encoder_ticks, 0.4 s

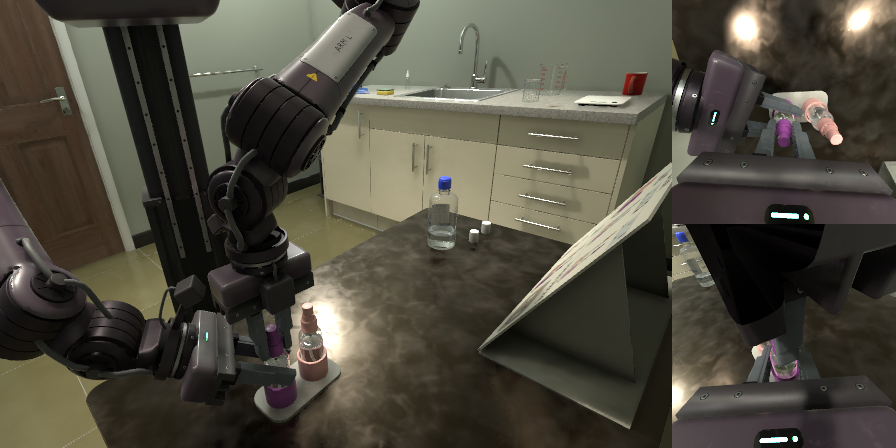R joints 25 8 -52 37 -43 19 -8, 433 73 60, 12 87 -47, 99 -13 0, 33. L joints 48 19 -82 69 -66 -34 -36, 431 65 98, 0 0 -100, -24 97 0, 22. Torso joints 930. Base. Camera 820 2 436, -84 35 -42, 41 91 -6
2331,2135,1462,2468,1554,2263,1951,33,2592,2260,1110,2834,1295,1667,1642,22,930,0,0,2048

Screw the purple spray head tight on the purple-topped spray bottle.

2331,2135,1461,2466,1554,2266,1949,24,2677,2257,965,2852,1342,1759,1164,13,930,0,0,2048
